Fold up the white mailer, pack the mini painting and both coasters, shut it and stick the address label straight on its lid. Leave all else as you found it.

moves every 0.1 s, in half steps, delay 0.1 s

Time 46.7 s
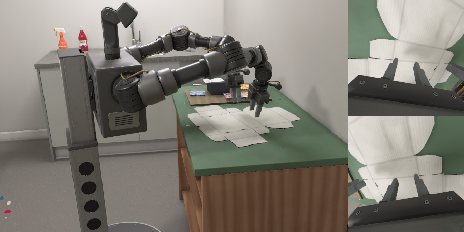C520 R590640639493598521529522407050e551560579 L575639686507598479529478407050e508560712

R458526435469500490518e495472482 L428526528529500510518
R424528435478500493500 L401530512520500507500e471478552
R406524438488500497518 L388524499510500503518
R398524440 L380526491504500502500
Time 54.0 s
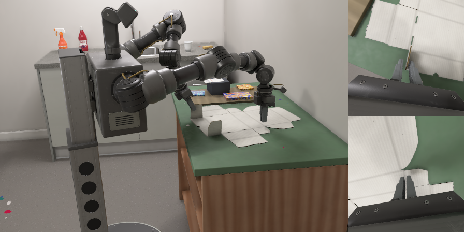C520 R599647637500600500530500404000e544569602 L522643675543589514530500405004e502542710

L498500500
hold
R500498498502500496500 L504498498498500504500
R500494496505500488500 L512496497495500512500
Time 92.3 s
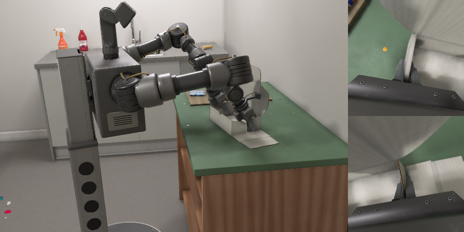C520 R587653627546587515531500405003e556570561 L563651678546587519533503406011e508558710

L512542507
hold
hold
hold
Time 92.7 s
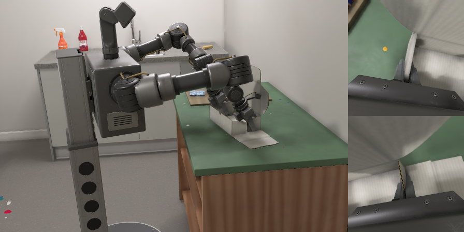C520 R587653627546587515531500405003e556570561 L563651678545587519533503406010e508558710

hold
L512540507
L512538507506500494510
L512522507506500494504
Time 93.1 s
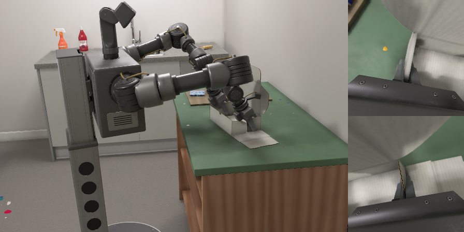C520 R587653627546587515531500405003e556570561 L563651678545587519533504406011e508558710

L512500507
L512486507
L512478505504500492492
hold
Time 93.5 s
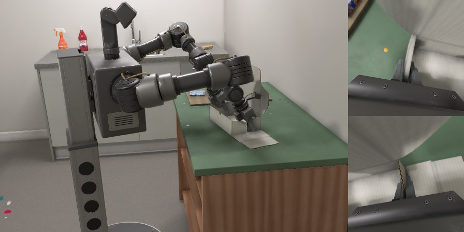C520 R587653627546587516532501405003e556570560 L563649678546586520532505406009e508556710

L508496506502498498497
R512532503 L508508508502498498500
L508514508
L508520508
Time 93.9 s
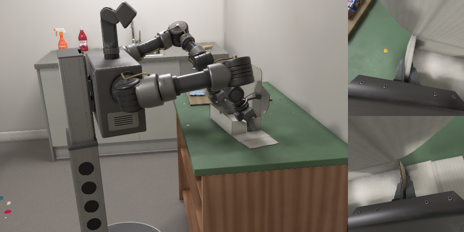C520 R587653627546587517532501405003e556570560 L564649678547586519532504405009e508556710

L506524508
R512532501 L508526506
L508528506
L508528506
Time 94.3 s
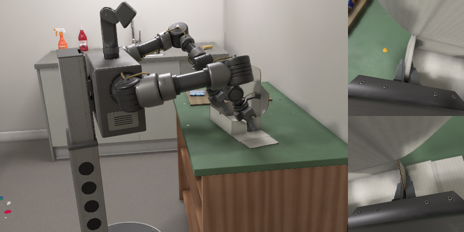C520 R587653627546587515531500405003e556570561 L564650678548586518532502405009e508558711

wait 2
L508534506
L508540506
L508546506
L508552506
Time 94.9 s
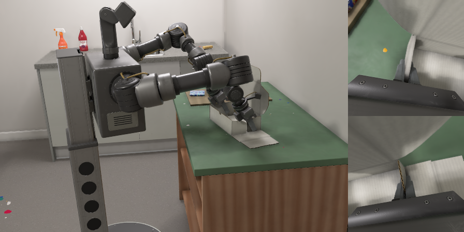C520 R587653627546587515531500405003e556570561 L564650678548586518532502405009e508558712

hold
hold
L505548508506498502505
L505546510
L505544510
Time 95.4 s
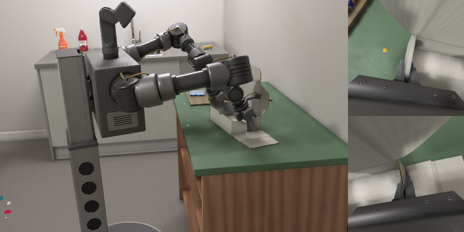C520 R587653627546587515531500405003e556570561 L564650678548586518533501405010e508558712

hold
L507536508
L509538509
hold
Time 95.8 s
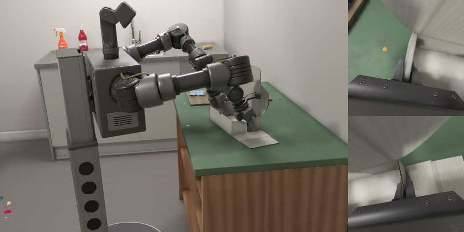C520 R587653627546587515531500405003e556570561 L563652678545587518532503405014e508559711

hold
hold
L511522509504498492500e505504488
L512508507503498490497
L512498507503498490496
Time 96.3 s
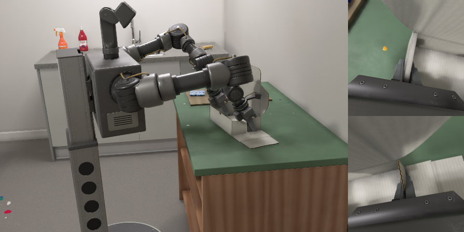C520 R587653627546587515531500405003e556570561 L563652678544588517532502405014e508558711

L512492507
L512494507506498492497
hold
hold
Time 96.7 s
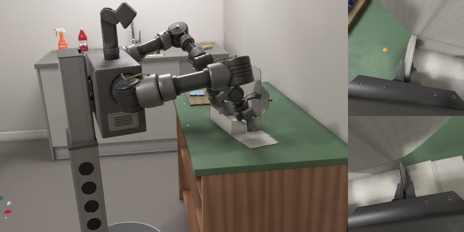C520 R587653627546587516531501405003e556570560 L563650678547587518533502406009e508557711

hold
hold
L508508506
L508514506
L508520506
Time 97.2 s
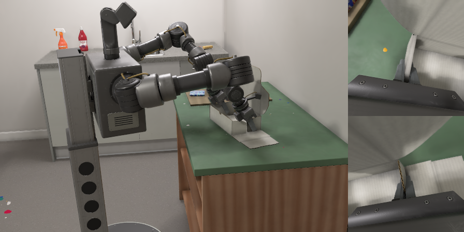C520 R587653627546587515531500405003e556570561 L563650678547586518533501405009e508557711

L508526506
L508532506504498498500
L508540506
L508546506
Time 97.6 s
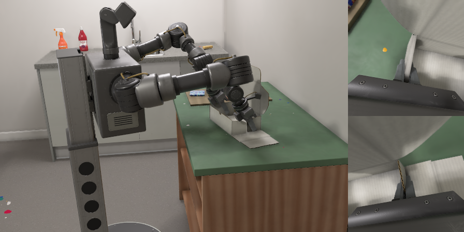C520 R587653627546587515531500405003e556570561 L564651678548586517533501406009e508558712

L508548506
hold
hold
L507530508508500502504
L505516508510500503500
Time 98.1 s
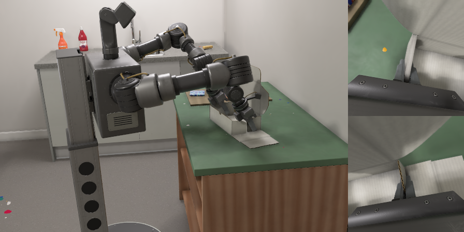C520 R587653627546587515531500405003e556570561 L563651678548586517533500406009e508558712

L507504508512498501500
L509492509510498497500
L510492507
hold
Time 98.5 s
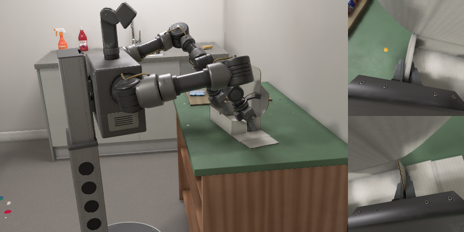C520 R587653627546587516531501405003e556570560 L563650679546586521533506406014e508557709

L508502506
hold
hold
L506512506
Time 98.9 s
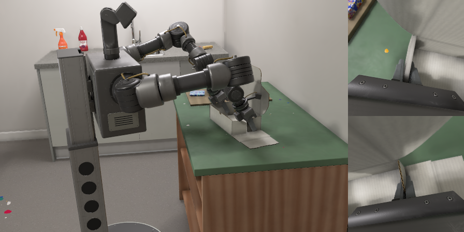C520 R587653627546587516531501405003e556570560 L563649679546586522533506406014e508557709

L506522506
L506530506
L506534506
L506542506
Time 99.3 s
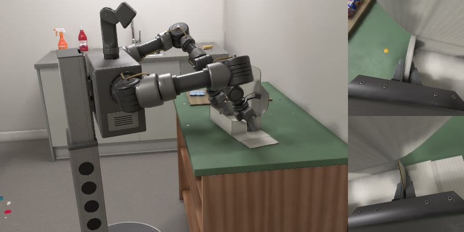C520 R587653627546587515531500405003e556570561 L563651679547586521533506406014e509558709

L506548506
hold
L507542508
L509540509
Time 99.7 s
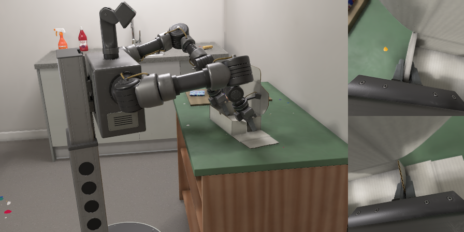C520 R587653627546587515531500405003e556570561 L563652679543588520532505406014e509559710

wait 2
L511542509
L511544511
L511548511509500491500
L511550511
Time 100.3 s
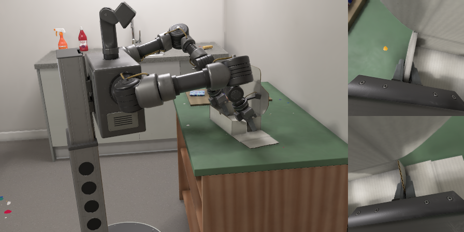C520 R587653627546587515531500405003e556570561 L563652679542589520532505406014e509559710

hold
hold
L513548511509498487500
hold
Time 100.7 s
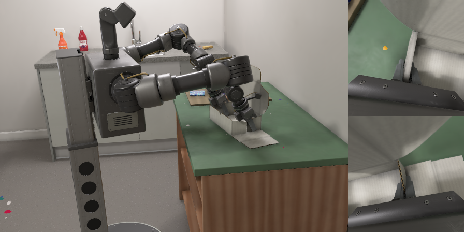C520 R587653627546587515531500405003e556570561 L563653679541589519532506405014e509560710

hold
R510524501
R510518503502496496500
R508512502
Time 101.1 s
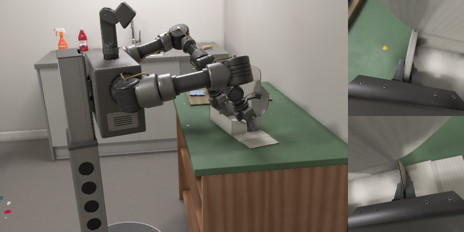C520 R587653627546588515531500405003e556570561 L562653678541589519532506405013e509560710

R508508502
hold
R506508502
hold
hold
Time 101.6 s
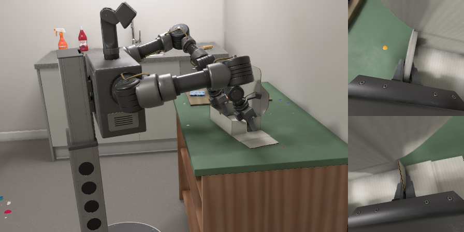C520 R586653627545588515532500405003e556570561 L562653678541589519532506405013e509559710

hold
R506504502502496494525 L513524509507498482500e507508488
R506498502502496494527 L516506507505498482500
R502478500 L516504507
R496458498502500498515 L514506507505498486500
